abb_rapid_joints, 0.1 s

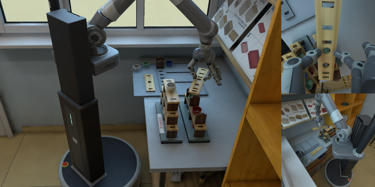R joints 37 38 -24 95 3 60 -16, 403 -471 237, 1 0 -100, 38 -93 0, 33, tips 0 -30 175, 30 101 173, 0 26 177, -30 107 171. Torso joints 861. Base. Camera -738 -1117 1015, 59 57 -58, 70 -71 1
MoveAbsJ [36.6,37.6,-23.8,95.1,2.9,59.5,-16.0], vmax, fine, tool0;
g_MoveTo 33.1;
Set_thumb [0.0,-30.2,175.3];
Set_index [30.3,100.5,173.4];
Set_middle [0.0,26.2,177.2];
Set_ring [-30.3,107.4,170.7];
Set_torso [861.2];
Set_base [0.0,0.0,0.0];

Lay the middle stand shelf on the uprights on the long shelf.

MoveAbsJ [44.3,40.4,-20.6,90.4,0.5,60.5,-30.8], vmax, fine, tool0;
g_MoveTo 18.3;
Set_thumb [0.0,-8.2,167.3];
Set_index [30.3,99.2,173.6];
Set_middle [0.0,-5.8,163.2];
Set_ring [-30.3,110.8,168.3];
